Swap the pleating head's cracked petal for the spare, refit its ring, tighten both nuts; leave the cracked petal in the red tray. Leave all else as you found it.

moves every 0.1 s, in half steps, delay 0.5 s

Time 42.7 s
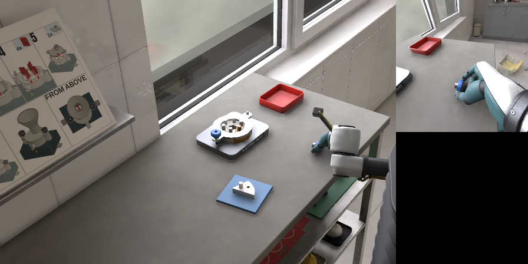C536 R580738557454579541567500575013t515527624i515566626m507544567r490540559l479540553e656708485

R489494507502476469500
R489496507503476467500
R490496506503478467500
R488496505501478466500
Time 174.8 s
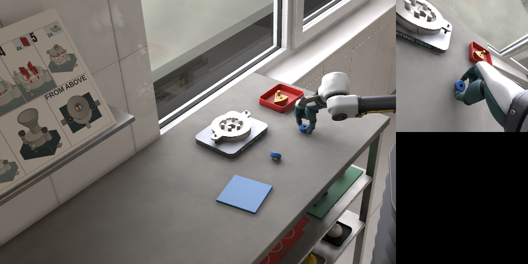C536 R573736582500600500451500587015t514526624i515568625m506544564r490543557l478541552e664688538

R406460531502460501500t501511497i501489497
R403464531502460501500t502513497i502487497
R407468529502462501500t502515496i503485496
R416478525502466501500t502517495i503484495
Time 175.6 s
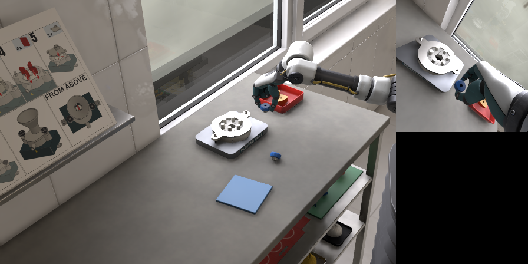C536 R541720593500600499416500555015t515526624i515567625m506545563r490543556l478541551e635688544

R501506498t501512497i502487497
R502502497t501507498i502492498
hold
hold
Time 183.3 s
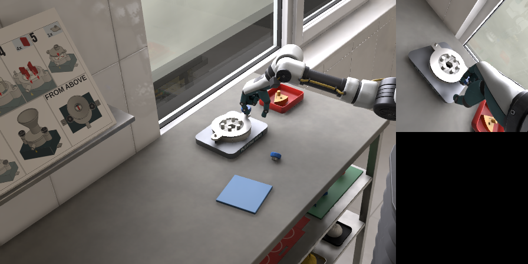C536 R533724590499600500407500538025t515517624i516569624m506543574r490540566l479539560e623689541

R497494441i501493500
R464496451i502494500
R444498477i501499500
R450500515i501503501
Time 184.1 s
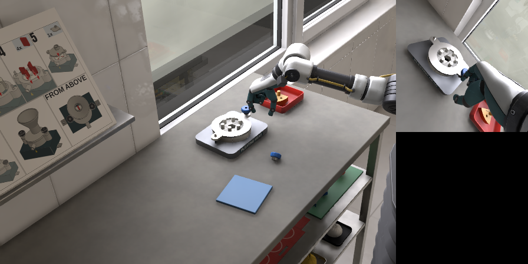C536 R539724591500600500408500538026t515517624i514572625m506543574r490540566l479539560e630689543

R491494504i499500500
hold
R497494494i500498500
hold
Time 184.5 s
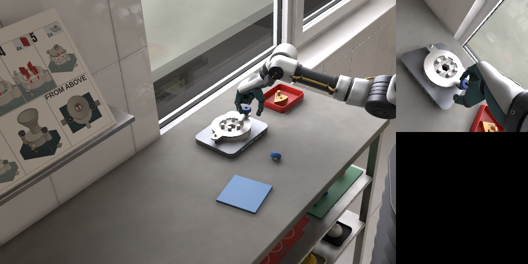C536 R530725595500600499407500537028t515517624i517576626m506544574r490540566l479539560e619687542

hold
hold
hold
R503482499
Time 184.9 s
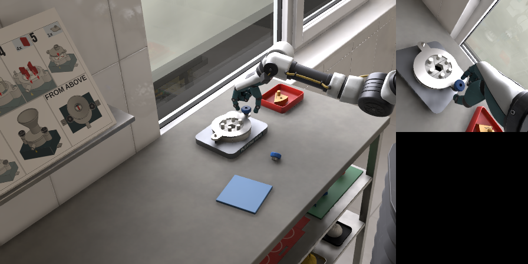C536 R529725598500600499407500538029t515517624i515578626m506544574r490540566l479539560e615685542

R502466497
R504458489496500502500
R510464478491500504500
R521476457482500508500
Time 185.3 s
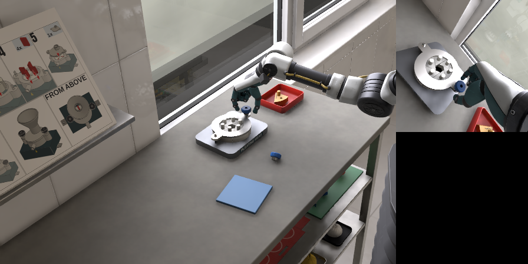C536 R529725598500600500407500538028t515517624i515577626m506544574r490540566l479539560e614685541

R529484434475500511500
R538496415470500512500
R541502406464500514500
R541508401461500515500
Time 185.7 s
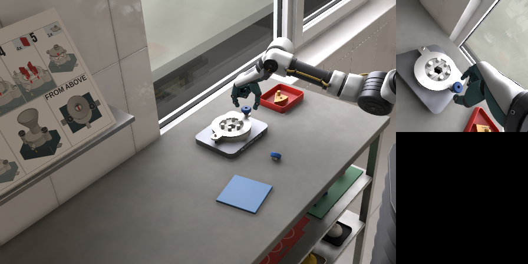C536 R529720597499600499407500538028t515517624i515577626m506544574r490540566l479539560e615685543

R541512401461498515500
R540518403461498515500
R538522407463500516500
R534526418466500515500
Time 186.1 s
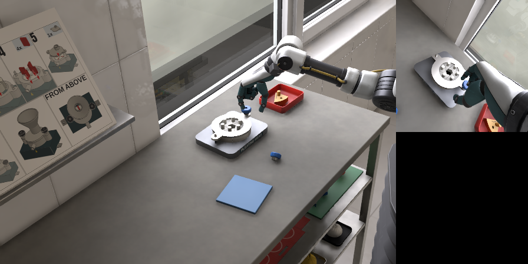C536 R533717586493599484407499538028t515517624i515577626m506544574r490540566l479539560e628686546

R528526433472500512500
R518526457480500507500
R510524476488500505500
R502516489494500503500
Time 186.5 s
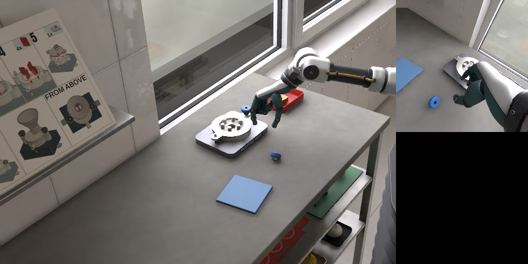C536 R541720566484590460407500537028t515517624i515577626m506544574r490540566l479539560e647683549

R499510495
hold
R498500499
hold
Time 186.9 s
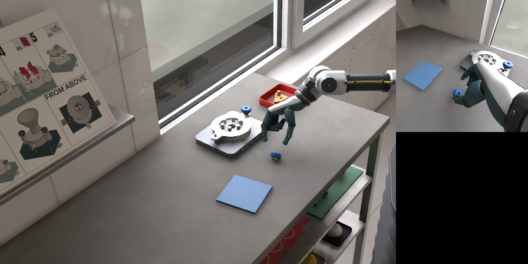C536 R547725552477580444407500538028t515517624i515577626m506544574r490540566l479539560e658681548

hold
hold
hold
hold
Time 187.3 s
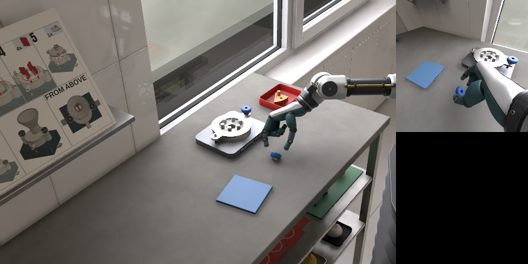C536 R547728551476577442407499538028t515517624i515577626m506544574r490540566l479539560e658683547

R497498498
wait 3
R499512497500502500500
R499528497500504500500
R500534496
R499528497501504498500
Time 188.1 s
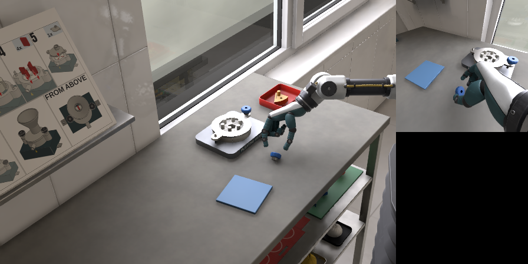C536 R547728551476578442407499538028t515517624i515577626m506544574r490540566l479539560e658683546

R499522497
R499520497
R499512497
hold
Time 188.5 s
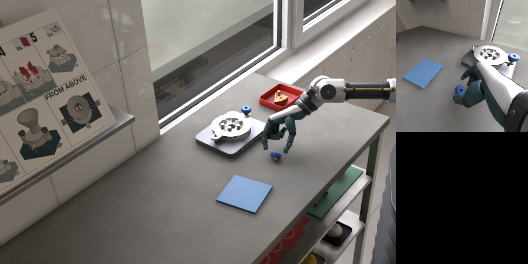C536 R546732551475578442408500539028t515517624i515577626m506544574r490540566l479539560e657685544

hold
Rt500505500i500493499
hold
Ri500494500
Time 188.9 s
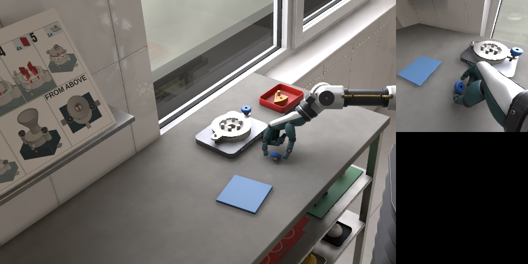C536 R546737551475578443408500540028t515517624i515577626m506544574r490540566l479539560e656689541

Rt500504500i500496500
Rt500504500i500496500
Rt500504500i500495500
Rt500504500i500495500
Rt500501500i500499500
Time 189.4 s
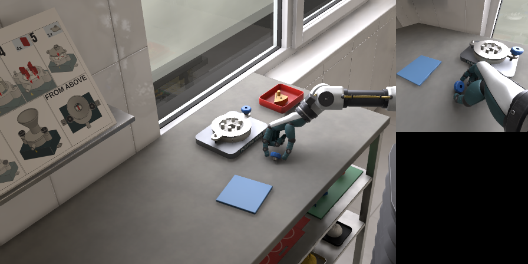C536 R546737551475578443408500540022t515520624i515572625m506544574r490540566l479539560e656689541

Rt500507498i501494498m500500499r500500499l500500499
Rt501513496i502488496m500500497r500500497l500500497
Rt501517495i502484495
Rm500500497r500500497l501500497
